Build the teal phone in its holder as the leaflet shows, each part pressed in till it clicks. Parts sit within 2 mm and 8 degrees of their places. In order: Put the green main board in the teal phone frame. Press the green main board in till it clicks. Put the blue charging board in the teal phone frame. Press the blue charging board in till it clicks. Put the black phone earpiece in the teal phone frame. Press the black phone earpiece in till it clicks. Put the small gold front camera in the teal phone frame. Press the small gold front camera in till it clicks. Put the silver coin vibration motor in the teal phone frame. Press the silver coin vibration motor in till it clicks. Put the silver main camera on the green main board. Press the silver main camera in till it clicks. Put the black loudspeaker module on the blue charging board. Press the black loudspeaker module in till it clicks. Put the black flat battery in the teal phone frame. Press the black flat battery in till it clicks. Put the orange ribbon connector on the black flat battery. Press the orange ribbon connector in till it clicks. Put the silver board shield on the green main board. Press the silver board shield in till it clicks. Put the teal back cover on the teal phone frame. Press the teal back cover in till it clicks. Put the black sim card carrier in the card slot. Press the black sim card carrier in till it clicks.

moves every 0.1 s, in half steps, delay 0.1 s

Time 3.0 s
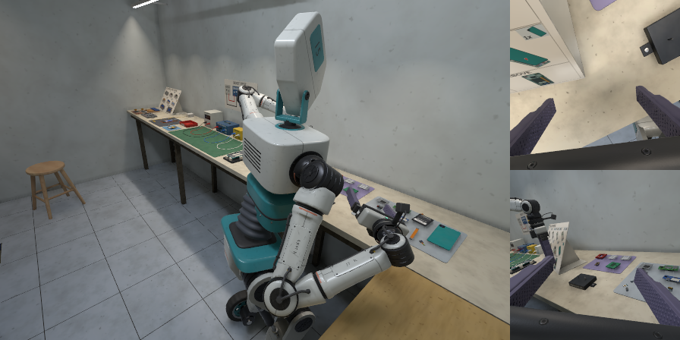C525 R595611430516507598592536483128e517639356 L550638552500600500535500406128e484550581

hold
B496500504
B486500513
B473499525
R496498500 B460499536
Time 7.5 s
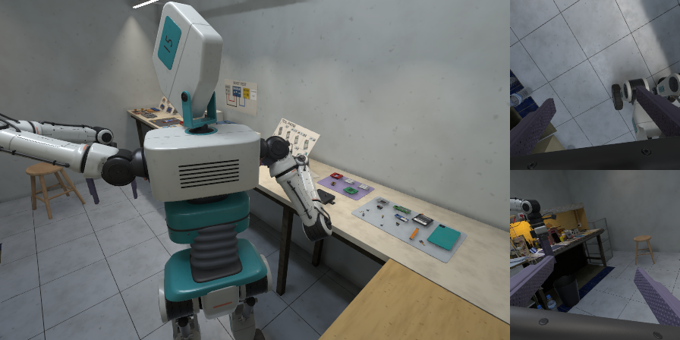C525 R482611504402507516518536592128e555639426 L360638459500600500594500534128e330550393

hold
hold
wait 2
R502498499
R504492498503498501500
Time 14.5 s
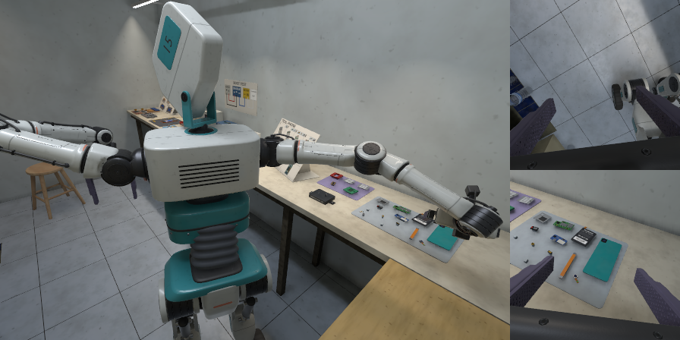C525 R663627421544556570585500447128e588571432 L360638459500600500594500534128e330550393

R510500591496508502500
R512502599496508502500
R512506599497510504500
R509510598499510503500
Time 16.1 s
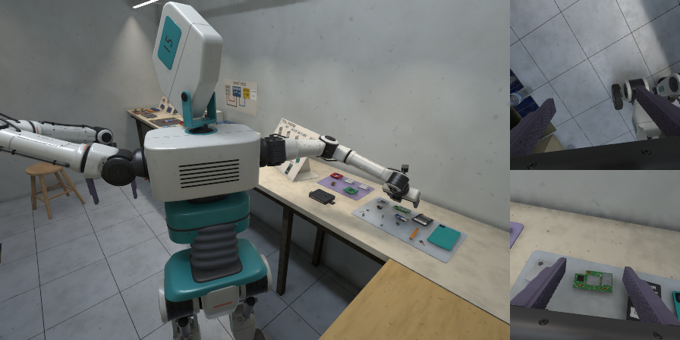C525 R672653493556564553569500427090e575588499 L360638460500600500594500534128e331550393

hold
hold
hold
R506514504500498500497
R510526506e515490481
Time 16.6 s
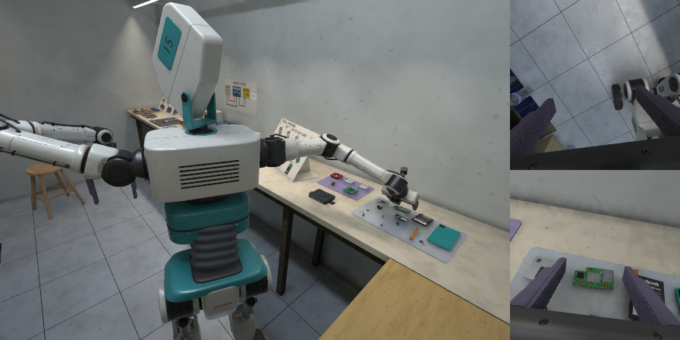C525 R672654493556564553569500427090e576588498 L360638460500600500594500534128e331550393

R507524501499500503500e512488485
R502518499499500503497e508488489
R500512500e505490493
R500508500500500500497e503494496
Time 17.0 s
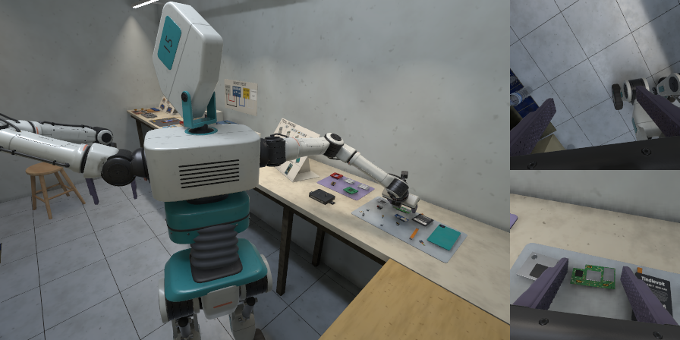C525 R673659494555565553569500428084e578585495 L360638460500600500594500534128e330549394

Re503496496
hold
hold
R500500500500500500497
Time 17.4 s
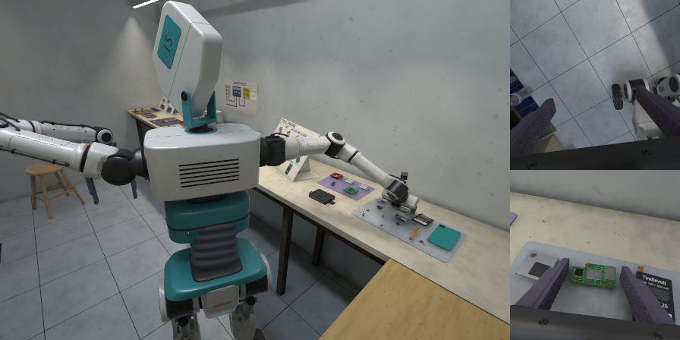C525 R673660494555565553569500428081e579584494 L360638459500600500594500534128e330549394

R500500500
R500500500500500500497
hold
R500500500500500500497
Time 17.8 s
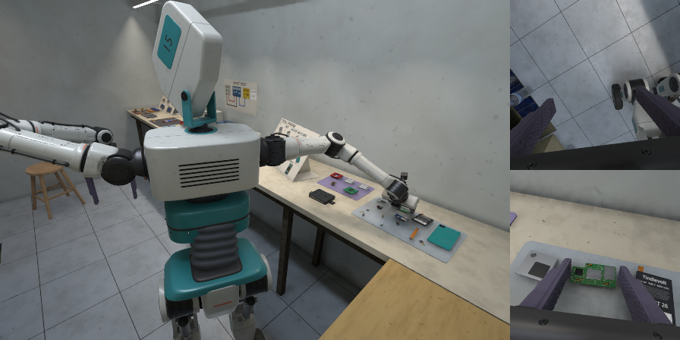C525 R673660494555564553569500428075e579584494 L360638459500600500594500534128e330549394

hold
R500500500500500500497
hold
R500500500500500500497
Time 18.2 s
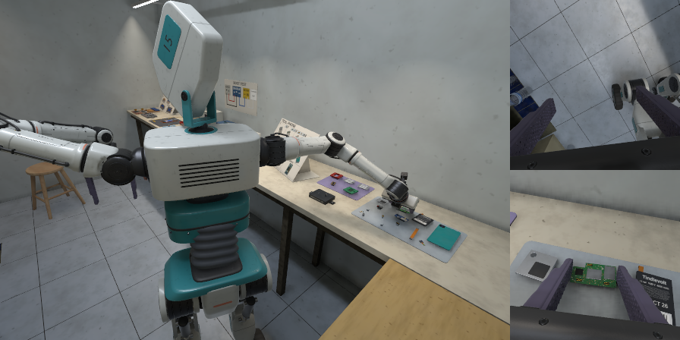C525 R673660494555564553569500428070e579584494 L360638460500600500594500534128e330549394

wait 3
R500480500
R500458500
R498432501
R499412503
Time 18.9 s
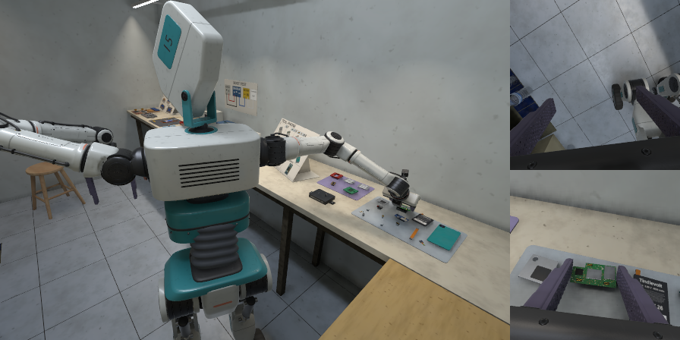C525 R673653493555565553569500428070e576584498 L360638460500600500594500534128e330549394

R499404503
R496404504
R488406515500504500500
R477410525500508500500
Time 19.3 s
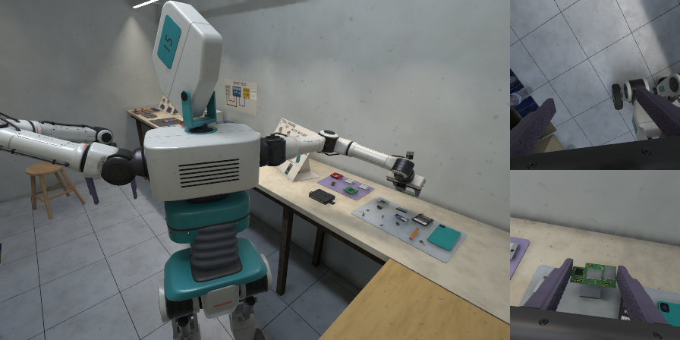C525 R672632494555565552569500427070e572584503 L360638459500600500594500534128e330549394

R468416534502512499500
R465420538502514499500
R464420540502512499500
R463422541500512500500
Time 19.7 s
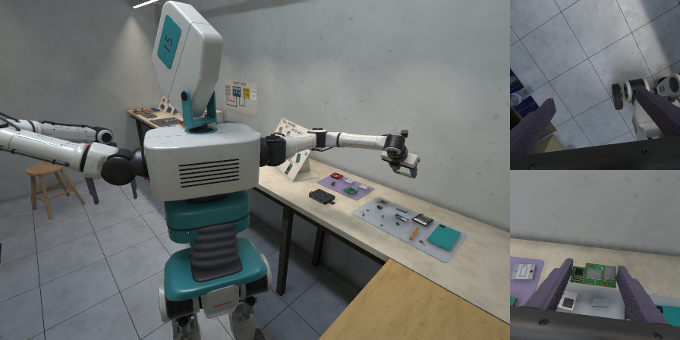C525 R665613502560565547561500421070e562583513 L360638460500600500594500534128e330549394

R463424541500514500500
R461424542502514499500
R459426543502514499500
R457428544500516500500e458502523
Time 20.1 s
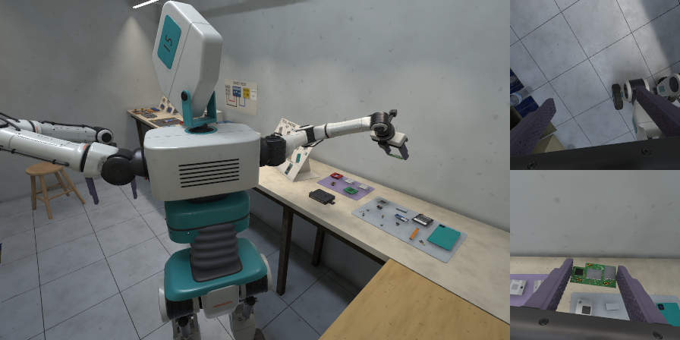C525 R656596511565564540552500415070e552582520 L360638460500600500594500534128e330549394

R457428544500516500500
R459432543500514500500
R468448534500510500500
R480468523500508500500
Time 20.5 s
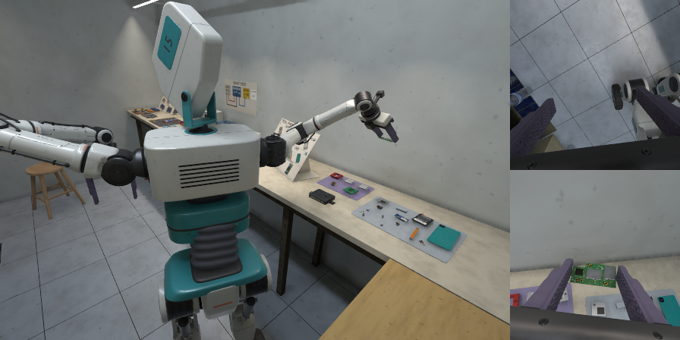C525 R647580520569565532542500409070e544581524 L360638460500600500594500534128e330549394

R492484511
hold
R500500500
hold
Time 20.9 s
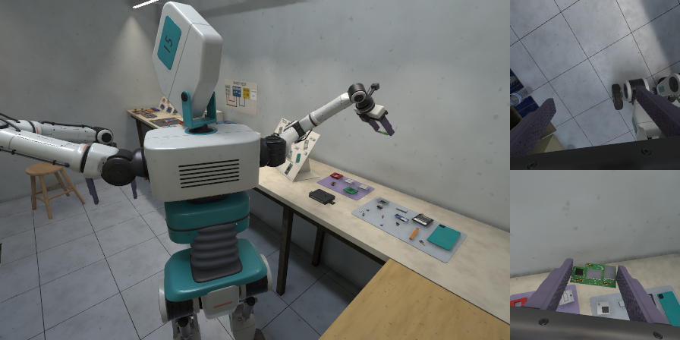C525 R645577522570565530539500408070e543580524 L360638460500600500594500534128e330550394

hold
B503500506
B507500518
B512500531
R497500504 B517501542
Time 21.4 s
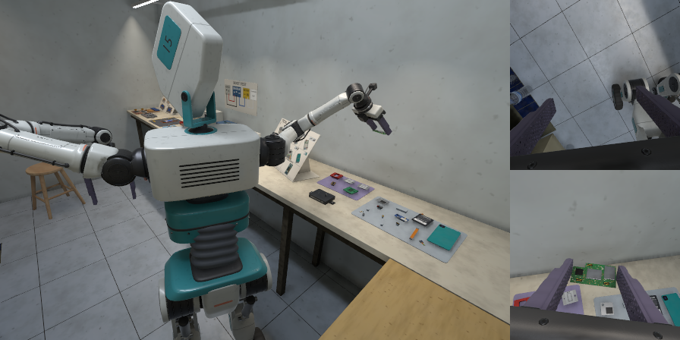C525 R641577531569565533543500410070e537580531 L358638458500600500593500538128e331550389

R497500504 L499500498 B521501551
B524501559
R499498503 B527502566
B529502571
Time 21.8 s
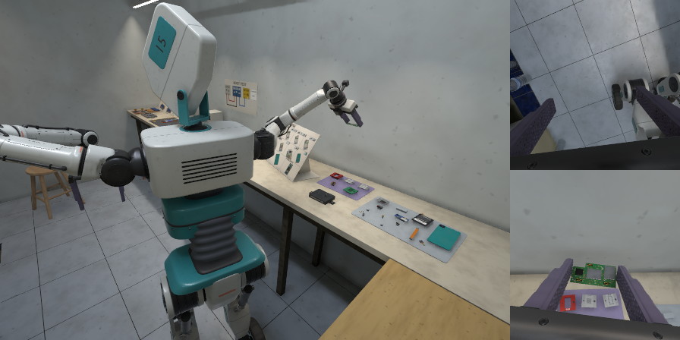C525 R615577569563565544557500418070e511580552 L349638448500600500585500553128e334550375

R496498502 B530502574
B529502574
B529502572
R501500497 B527502568
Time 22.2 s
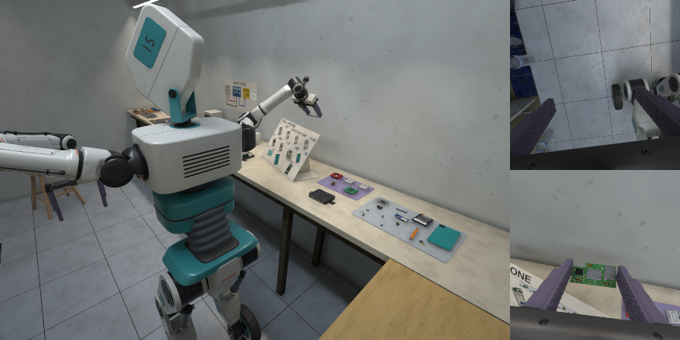C525 R571577612551565557574500433070e473581572 L339638434500600500571500571128e342550359

B525501562
B522501554
R504500498 B518501544
B513501534
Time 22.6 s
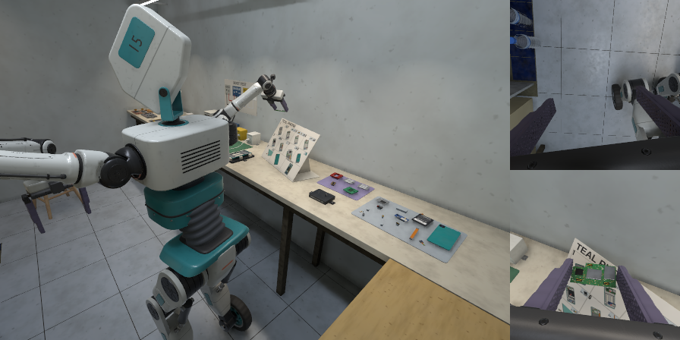C525 R529577639540565565585500448070e442581581 L334638421500600500556500583128e349550349

R504500498 B508500522
R504500498 L500500500 B504500510
R506500499 L501500502
hold
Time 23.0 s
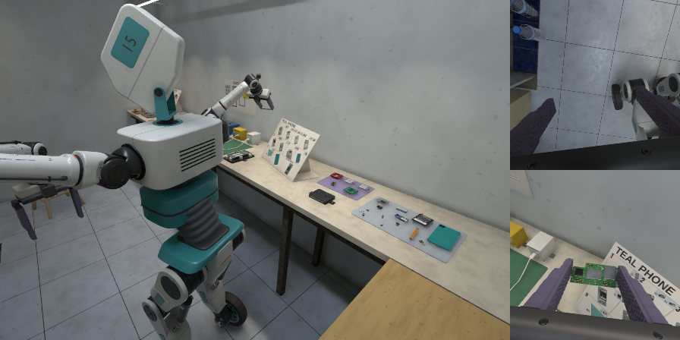C525 R515577645536565567588500453070e435580582 L333638416500600500552500586128e351550347

hold
hold
R485514501500504500500
R467530501500508500500
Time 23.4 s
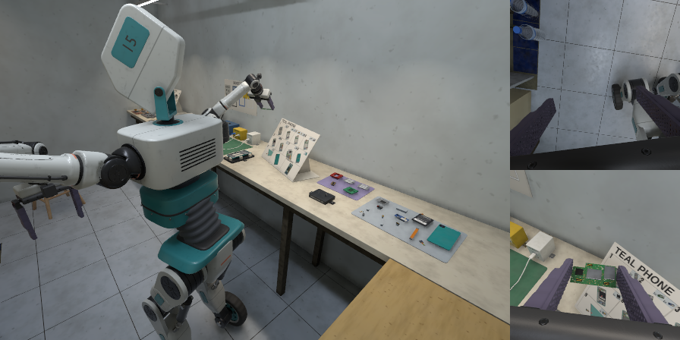C525 R516578645536565567588500452070e434582581 L333638417500600500552500586128e351550347

R444546504500514500500
R430562504500518500500
R424570505500518500500
R427572506500520500500
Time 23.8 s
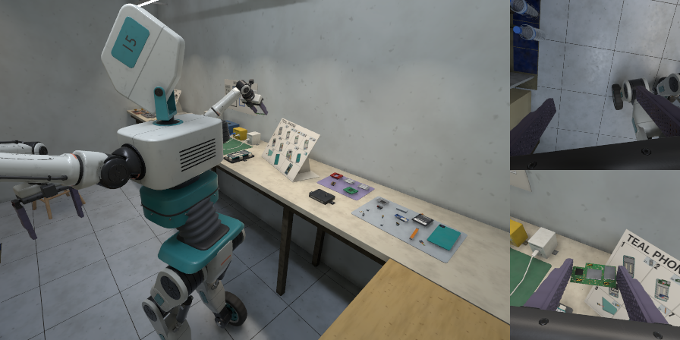C525 R503589646544564563582500443070e420594573 L333638417500600500552500586128e351550347

R428574505498520501500e454566449
R430578504498516501500
R433582505500516500500
R437584505500516500500
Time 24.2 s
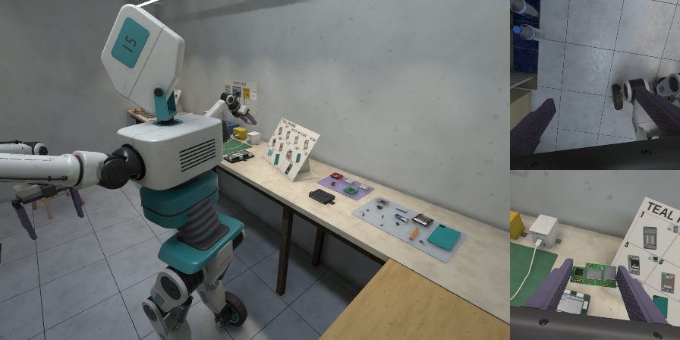C525 R487606647552564556573500432070e410608562 L333638417500600500552500586128e351550347

R448590504498512501500
R459596503498510501500
R476600501
R488600499501502502500
